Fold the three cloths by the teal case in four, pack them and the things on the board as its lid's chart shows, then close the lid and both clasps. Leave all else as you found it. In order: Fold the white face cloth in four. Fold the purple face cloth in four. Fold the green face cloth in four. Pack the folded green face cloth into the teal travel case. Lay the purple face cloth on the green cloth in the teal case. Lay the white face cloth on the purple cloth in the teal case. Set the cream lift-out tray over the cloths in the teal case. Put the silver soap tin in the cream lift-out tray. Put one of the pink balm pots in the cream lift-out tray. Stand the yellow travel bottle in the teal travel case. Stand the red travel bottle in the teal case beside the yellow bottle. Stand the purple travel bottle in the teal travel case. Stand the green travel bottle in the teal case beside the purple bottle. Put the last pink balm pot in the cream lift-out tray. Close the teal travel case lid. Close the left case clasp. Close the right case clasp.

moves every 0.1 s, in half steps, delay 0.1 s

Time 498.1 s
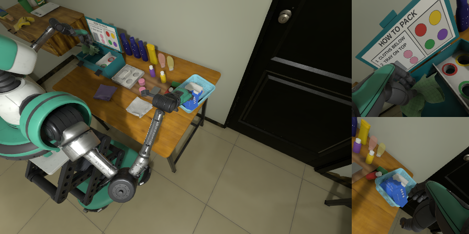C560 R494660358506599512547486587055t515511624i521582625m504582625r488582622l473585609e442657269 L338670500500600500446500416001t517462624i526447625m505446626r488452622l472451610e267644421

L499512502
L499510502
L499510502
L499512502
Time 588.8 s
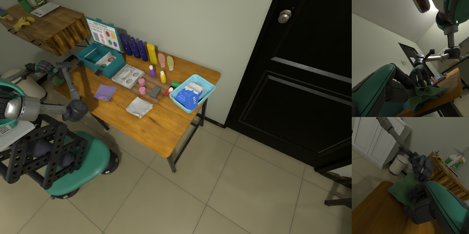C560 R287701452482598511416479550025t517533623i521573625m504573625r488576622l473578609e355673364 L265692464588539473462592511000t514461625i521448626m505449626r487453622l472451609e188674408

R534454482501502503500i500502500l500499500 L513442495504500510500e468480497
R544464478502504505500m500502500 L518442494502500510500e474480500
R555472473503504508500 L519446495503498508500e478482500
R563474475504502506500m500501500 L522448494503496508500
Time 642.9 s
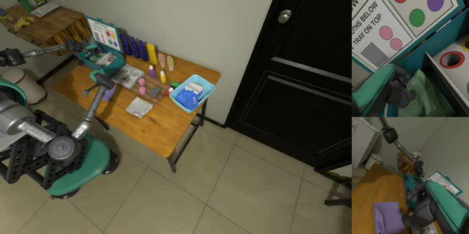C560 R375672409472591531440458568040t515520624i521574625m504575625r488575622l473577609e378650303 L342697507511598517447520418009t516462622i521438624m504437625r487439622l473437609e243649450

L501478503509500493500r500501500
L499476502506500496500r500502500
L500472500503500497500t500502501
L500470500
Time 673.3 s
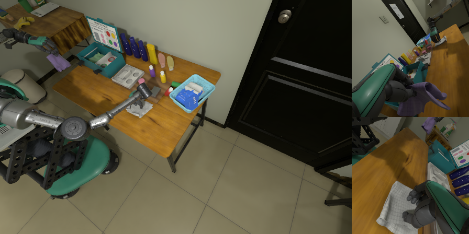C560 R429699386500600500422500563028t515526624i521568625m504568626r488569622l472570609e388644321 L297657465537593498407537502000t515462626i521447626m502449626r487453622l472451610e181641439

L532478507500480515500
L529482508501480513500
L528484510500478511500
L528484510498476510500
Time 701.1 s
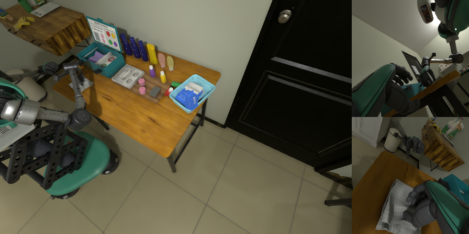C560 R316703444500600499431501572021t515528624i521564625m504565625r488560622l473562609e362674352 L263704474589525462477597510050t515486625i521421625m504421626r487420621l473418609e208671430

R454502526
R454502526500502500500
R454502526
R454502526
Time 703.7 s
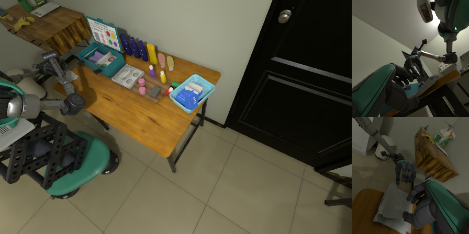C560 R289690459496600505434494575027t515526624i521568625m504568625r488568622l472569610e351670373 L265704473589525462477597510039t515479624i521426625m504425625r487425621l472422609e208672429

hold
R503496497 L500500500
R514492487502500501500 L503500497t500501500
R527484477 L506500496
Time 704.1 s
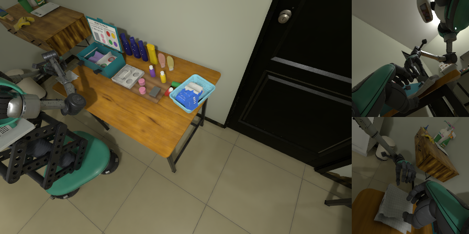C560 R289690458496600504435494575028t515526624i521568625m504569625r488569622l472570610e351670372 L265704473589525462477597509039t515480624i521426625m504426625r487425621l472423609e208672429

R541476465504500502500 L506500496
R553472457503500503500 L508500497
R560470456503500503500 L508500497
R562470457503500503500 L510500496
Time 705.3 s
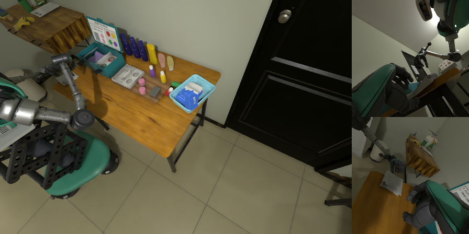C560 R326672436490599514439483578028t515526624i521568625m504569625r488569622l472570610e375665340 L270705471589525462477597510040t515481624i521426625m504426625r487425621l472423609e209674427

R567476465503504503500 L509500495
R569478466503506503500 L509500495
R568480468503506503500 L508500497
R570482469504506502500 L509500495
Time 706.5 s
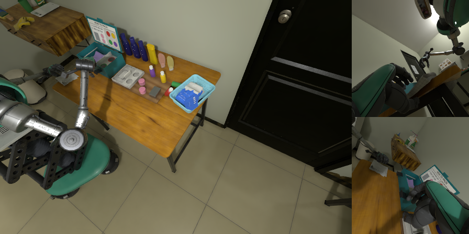C560 R369661419486596524450472582028t515526624i521568625m504569625r488569622l472570610e380655314 L275705468589525462477597509040t515481624i521426625m504426625r487425621l472423609e209675424

R559492488504504502500 L508500497
R541496491502504501500
R519498495 L501500498
hold
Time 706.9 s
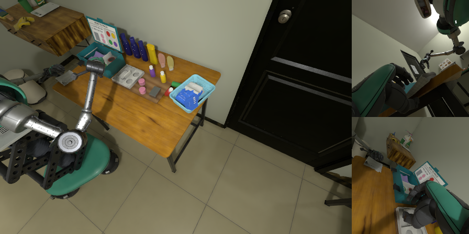C560 R381659417485595527453469583028t515526624i521568625m504569625r488569622l472570610e380655313 L277705468589525462477597509040t515481624i521426625m504426625r487425621l472423609e209676424

R499498502500500500500
R499500502
hold
Lt500496500i500504500m500504500r500504500l500503500
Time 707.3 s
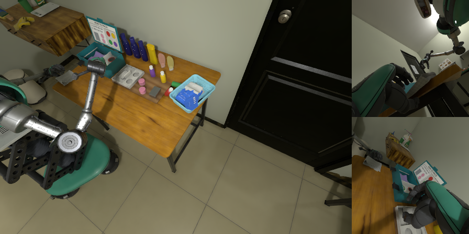C560 R382659417485595527454469583028t515526624i521568625m504569625r488569622l472570610e380655313 L277705468589525462477597509040t515481624i521426625m504426625r487425621l472423609e209676424

L500498500t500495500i500505500m500505500r500505500l500504500
Li500505500m500505500r500505500l500504500
Lt500496500i500505500m500505500r500505500l500504500
Lt500496500i500505500m500505500r500505500l500505500
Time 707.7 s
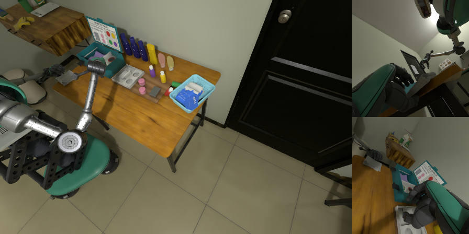C560 R382659417485595527454469583028t515526624i521568625m504569625r488569622l472570610e380655313 L277705468589525462477597509029t515476624i521432625m504432625r487431621l472428609e209676424

Lt500496500i500505500m500505500r500505500l500505500
Lt500496500i500505500m500505500r500505500l500505500
Lt500496500i500505500m500505500r500505500l500505500
Lt500495500i500505500m500505500r500505500l500506500
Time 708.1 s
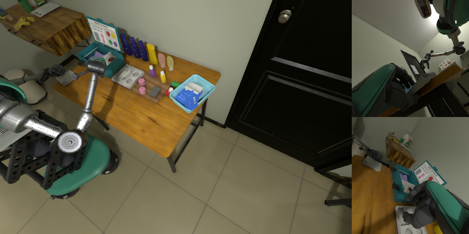C560 R382659417485595527454469583028t515526624i521568625m504569625r488569622l472570610e380655313 L277705468589525462477597509019t515472624i521438625m504437625r487436621l472433609e209676424

Lt500496500i500505500m500505500r500505500l500506500
Lt500495500i500505500m500505500r500505500l500506500
Lt500495500i500505500m500506500r500505500l500506500
Lt500495500i500506500m500506500r500505500l500506500
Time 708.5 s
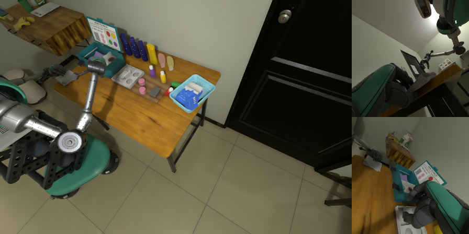C560 R382659417485595527454469583028t515526624i521568625m504569625r488569622l472570610e380655313 L277705468589525462477597509008t515466624i521444626m504444626r487443622l472441609e209676424

Lt500495500i500506500m500506500r500505500l501506500
Lt500495500i500507499m500506500r500505500l501506500
Lt500493499i500507498m500507499r500505500l501506500
Lt500491499r500505500
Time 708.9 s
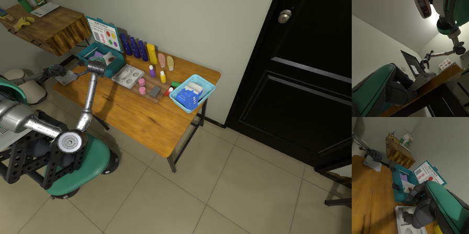C560 R382659417485595527454469583028t515526624i521568625m504569625r488569622l472570610e380655313 L276704468589524462478597509001t515465626i521448626m504448627r487449622l472449610e209676424

Lt501485496i499509497m500506497
Lt503472488i498516493m501510494
Lt505461480i497523489m502514492
Lt505461480
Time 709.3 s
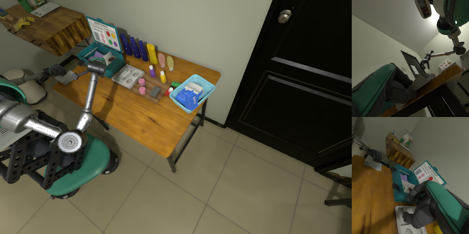C560 R382659417485595527454469583028t515526624i521568625m504569625r488569622l472570610e380655313 L276704468589524462478597509000t514462625i520447626m503449627r487453622l473452610e209676424

Li498525488
L501500498
hold
L501500498500500500500
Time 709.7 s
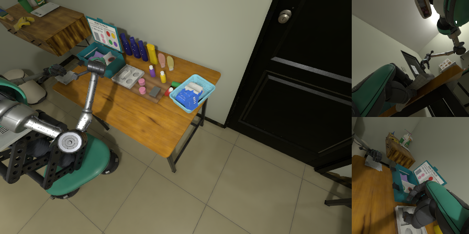C560 R382659417485595527454469583028t515526624i521568625m504569625r488569622l472570610e380655313 L276704468589524462478597509000t516461625i522447627m502451626r487453622l473452610e209676424

hold
L503500499
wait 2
L501498498
hold
L500498500
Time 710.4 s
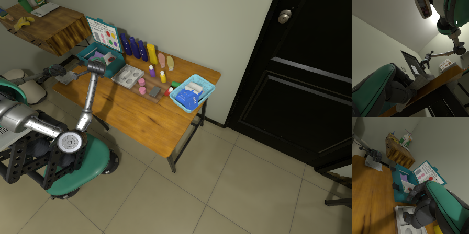C560 R382659417485595527454469583028t515526624i521568625m504569625r488569622l472570610e380655313 L277704468589524462478597509000t516461625i522447626m502451626r487453622l473452610e209676423

hold
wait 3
L500492500502500505500
L503482499504500510500
L503470499506498516500
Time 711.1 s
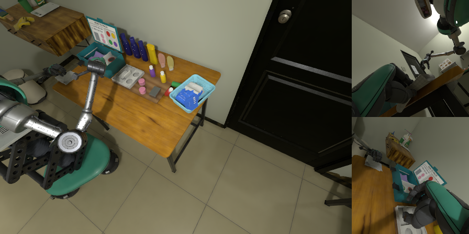C560 R382659417485595527454469583028t515526624i521568625m504569625r488569622l472570610e380655313 L277703468589526462476597510000t515461625i522447626m502451626r487453622l473452610e208676423

L503462499509496519500e442488484
L503458497510496522500
L504456495510498524500
L506456496508496523500
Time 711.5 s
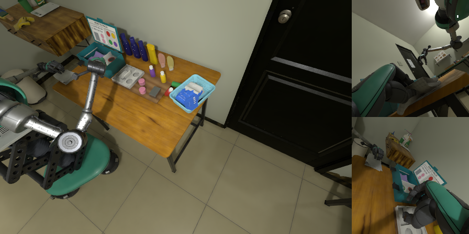C560 R382660417485595527454469583028t515526624i521568625m504569625r488569622l472570610e380655313 L277697467585540466463592515000t515460625i522447626m502451626r487453622l473452610e197674420

L506456496508496523500
L510456496508494523500
L513454495508492523500
L518454494508492523500
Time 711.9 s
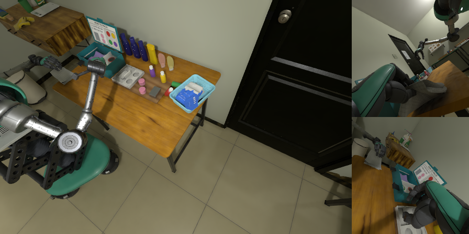C560 R382659417485595527454469583028t515526624i521568625m504569625r488569622l472570610e380655313 L279688467578556471447583519000t515460625i522447626m502451626r487453622l473452610e188669419

L519454495508494523500
L522454494508494523500e469460517
L523454492508492523500e472456521
L522454494508492523500e476456525
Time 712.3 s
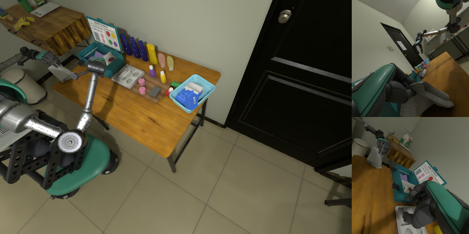C560 R382659417485595527454469583028t515526624i521568625m504569625r488569622l472570610e380655313 L283679466567571479431570520000t515460625i522447626m502451626r487453622l473452610e179660422

L524456495508492521500e482458527
L525458498505488519500
L525458498503486519500
L527458498503484519500
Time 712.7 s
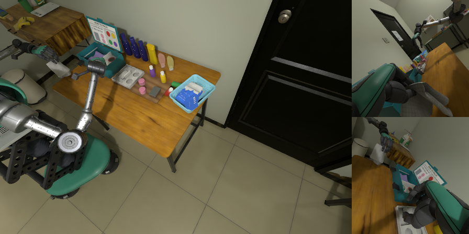C560 R382660417485595527454469583028t515526624i521568625m504569625r488569622l472570610e380655313 L287671465557581486421559519000t515460625i522447626m502451626r487453622l473452610e177653427

L529458499503482519500
L532458503501480518500
L533458505499480517500
L534460508500480515500
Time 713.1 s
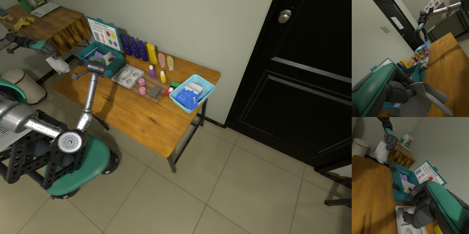C560 R382659417485595527454469583028t515526624i521568625m504569625r488569622l472570610e380655313 L293662465545589495411546508000t515460625i522447626m502451626r487453622l473452610e178644435

L534462508502480516500
L534466508502480516500
L532470507502482516500
L521482507500488511500
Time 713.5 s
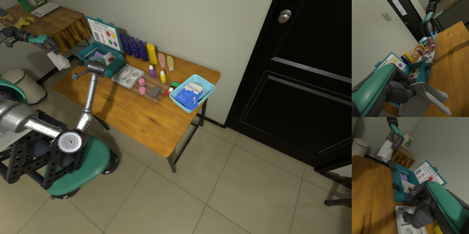C560 R382659417485595527454469583028t515526624i521568625m504569625r488569622l472570610e380655313 L299655467536593500407536497000t515460625i522447626m502451626r487453622l473452610e184643440

L507492503
hold
hold
hold
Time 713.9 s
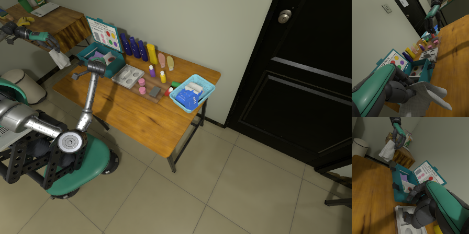C560 R382659417485595527454469583028t515526624i521568625m504569625r488569622l472570610e380655313 L302653468531595502405531492000t515460625i522447626m502451626r487453622l473452610e188643443

hold
L514492504500490504500
L527486509501482507500
L536480513501476507500
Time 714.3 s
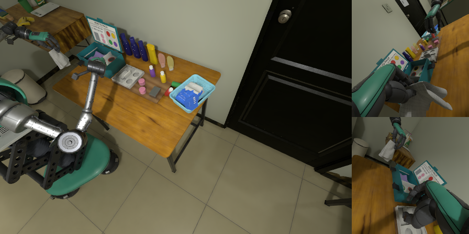C560 R382659417485595527454469583028t515526624i521568625m504569625r488569622l472570610e380655313 L302653468530595503405530490000t515460625i522447626m502451626r487453622l473452610e189643444

L534482517500474504500
L534482517499474502500
L533482519499474502500
L533484520498474504500
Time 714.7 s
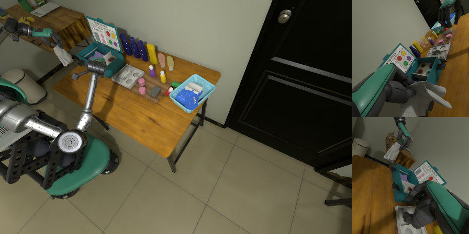C560 R382660417485595527454469583028t515526624i521568625m504569625r488569622l472570610e380655313 L309649472526596507407527473000t515460625i522447626m502451626r487453622l473452610e198644449

L534486523498474504500
L536488524498474504500e549490518
L536488524500474504500
L534490527501474503500
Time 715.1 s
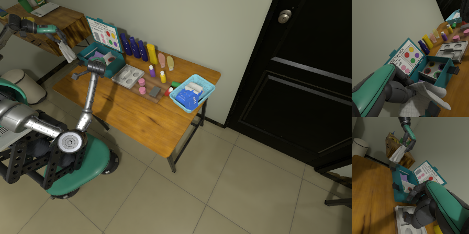C560 R382659417485595527454469583028t515526624i521568625m504569625r488569622l472570610e380655313 L317647476522597510413524456000t515460625i522448626m502451626r487453622l473452610e209643453

L534494527499476502500
L532496531499476502500
L532498531501476503500
L532502533502480501500
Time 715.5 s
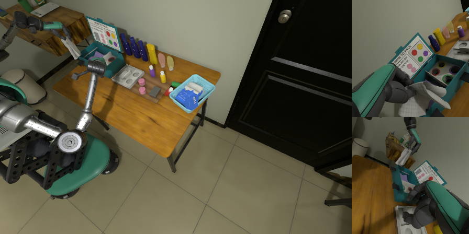C560 R382660417485595527454469583028t515526624i521568625m504569625r488569622l472570610e380655313 L324645483517598513423521439000t515460625i523448626m502451626r487453622l473452610e222641455

L533506536502482501500
L533512540500482500500
L534514543501482498500
L533518545503482499500
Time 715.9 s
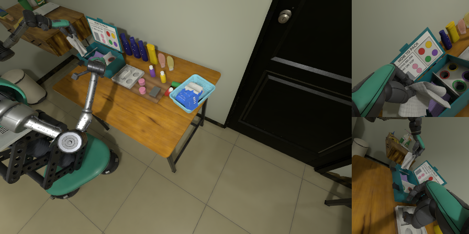C560 R382659417485595527454469583028t515526624i521568625m504569625r488569622l472570610e380655313 L330647490515598515431521431000t515460625i523448626m502451626r487453622l473452610e229640456

L533522545503482499500
L534524547503482499500
L534526549501482498500
L528522542501486498500
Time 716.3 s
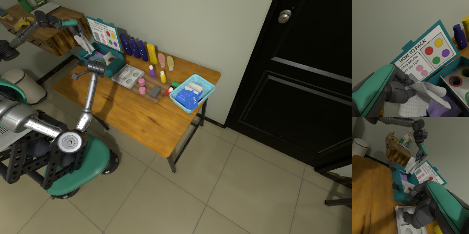C560 R382659417485595527454469583028t515526624i521568625m504569625r488569622l472570610e380655313 L338651500513598518441522423000t515460625i523448626m502451626r487453622l473452610e238640455

L520518530503490499500
L511508515503494499500
hold
L500498500
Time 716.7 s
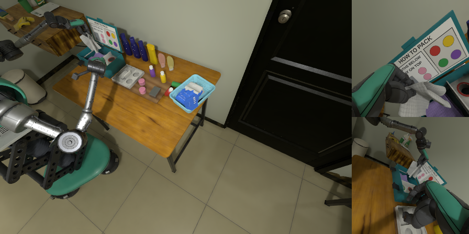C560 R382660417485595527454469583028t515526624i521568625m504569625r488569622l472570610e380655313 L342655507512597519447523418000t515460625i523448626m502451626r487453622l473452610e244639454

hold
hold
hold
hold
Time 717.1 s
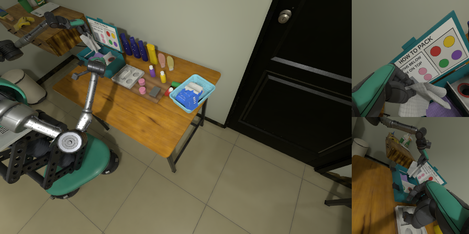C560 R382659417485595527454469583028t515526624i521568625m504569625r488569622l472570610e380655313 L342655507512597519447523418000t515460625i523448626m502451626r487453622l473452610e244639454

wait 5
L499504493499500502500
L497508488499498506500
L494514478501498509500e497498501
L492516473502498512500
L488518471501498513500
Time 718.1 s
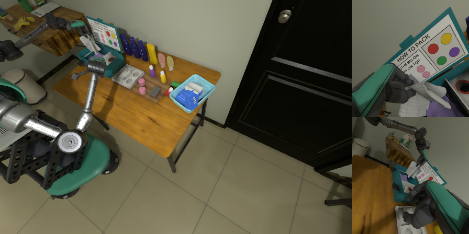C560 R382659417485595527454469583028t515526624i521568625m504569625r488569622l472570610e380655313 L342657504509598519447521418000t515460625i523448626m502451626r487453622l473452610e244639454

L489518469500498515500
L489518469500498515500
L488518471499498513500
L486518470497498512500
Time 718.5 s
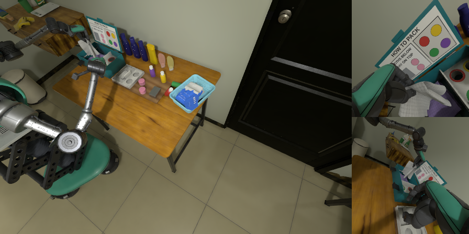C560 R382660417485595527454469583028t515526624i521568625m504569625r488569622l472570610e380655313 L339661498498598520446516417000t515460625i523448626m502451626r487453622l473452610e244640453

L485518470496498514500
L486518472495500513500
L489520476493500512500
L490526483491500511500
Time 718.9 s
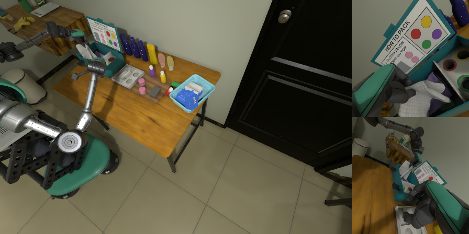C560 R382659417485595527454469583028t515526624i521568625m504569625r488569622l472570610e380655313 L336665492490598518446510417000t515460625i523448626m502451626r487453622l473452610e244641453

L494530489489500511500
L496526494491500507500
L497520497491500505500
L498512499
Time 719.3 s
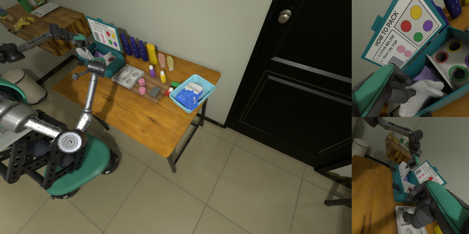C560 R382659417485595527454469583028t515526624i521568625m504569625r488569622l472570610e380655313 L334670489483598512445500416000t515460625i523448626m502451626r487453622l473452610e245643452

hold
hold
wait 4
L500504500499498502500
L503510503497498503500
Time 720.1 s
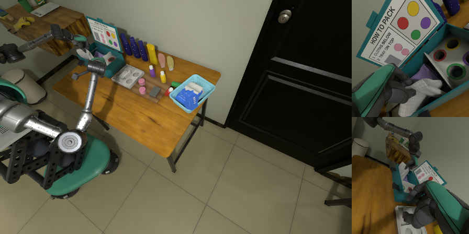C560 R382659417485595527454469583028t515526624i521568625m504569625r488569622l472570610e380655313 L334672489482598509445498416000t515460625i523448626m502451626r487453622l473452610e246643451

L506518507491500505500
L509522510489500506500
L508524512491500507500
L509522515493500506500
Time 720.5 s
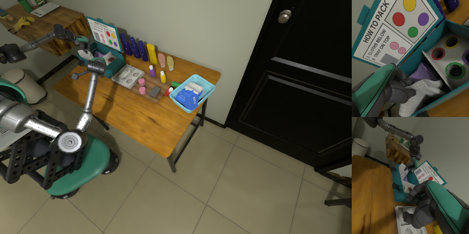C560 R382659417485595527454469583028t515526624i521568625m504569625r488569622l472570610e380655313 L335676490478597503446490416000t515460625i523448626m502451626r487453622l473452610e250642450

L508522517
L510524517497500501500
L509524519497498501500
L510524517
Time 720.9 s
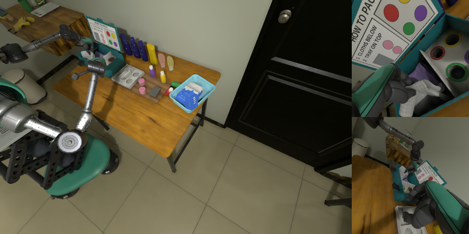C560 R382659417485595527454469583028t515526624i521568625m504569625r488569622l472570610e380655313 L336681493475597501446487417000t515460625i523448626m502451626r487453622l473452610e253642449

L510524517500500500500
L510524517503502499500
L510522517506500496500
L508524517509500495500
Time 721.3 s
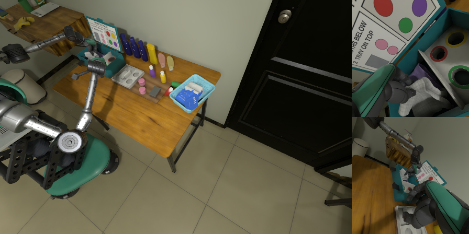C560 R382659417485595527454469583028t515526624i521568625m504569625r488569622l472570610e380655313 L339686497475597500446486417000t515460625i523448626m502451626r487453622l473452610e257641448

L509524515509500493500
L508522517509500493500
L507518514509500495500
L505514509506500496500
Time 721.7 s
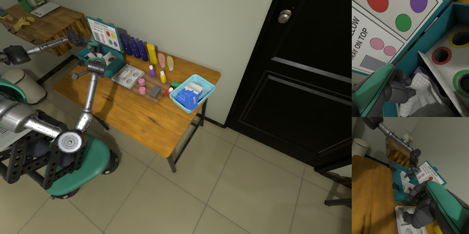C560 R382659417485595527454469583028t515526624i521568625m504569625r488569622l472570610e380655313 L341691501479598506446494416000t515460625i523448626m502451626r487453622l473452610e257643447

hold
L499502502
hold
hold
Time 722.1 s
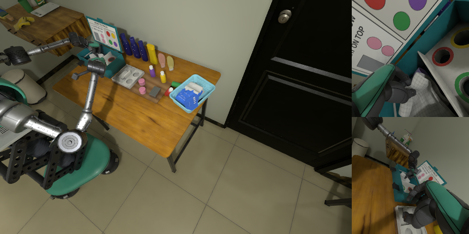C560 R382659417485595527454469583028t515526624i521568625m504569625r488569622l472570610e380655313 L342693502481598508446497416000t515460625i523448626m502451626r487453622l473452610e257644446

hold
hold
L501500503505500493500e486502507
L500500504507500488500
L500502504507500483500
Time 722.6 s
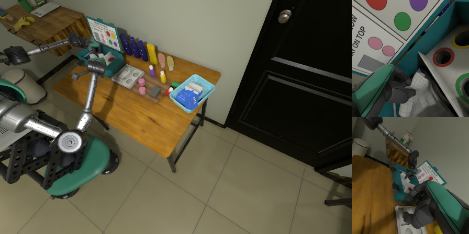C560 R382660417485595527454469583028t515526624i521568625m504569625r488569622l472570610e380655313 L342693503484598511446500416000t515460625i523448626m502451626r487453622l473452610e257644447

L500502504507502483500
L499500506507502483500
L500500504506502485500
L500500504504500491500
